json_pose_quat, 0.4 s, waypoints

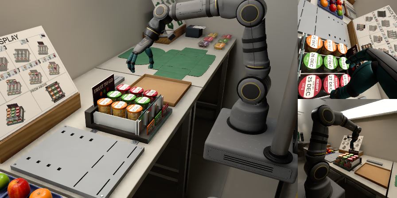R 472 74 1003, -4 -5 -100, 64 76 -6, 66, tips 12 0 104, 18 78 105, 3 78 106. Base. Camera 8 1035 1401, 37 -82 -45, -91 -42 2
{"arm": {"position": [0.472, 0.074, 1.003], "rotation": [0.012, -0.342, -0.939, 0.030], "gripper": 0.066, "thumb": [0.012, 0.000, 0.104], "index": [0.018, 0.078, 0.105], "middle": [0.003, 0.078, 0.106]}, "base": [0.000, 0.000, 0.000]}

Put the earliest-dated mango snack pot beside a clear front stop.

{"arm": {"position": [0.478, 0.050, 1.011], "rotation": [0.018, -0.374, -0.926, 0.038], "index": [0.018, 0.079, 0.105]}, "base": [0.000, -0.001, 0.000]}
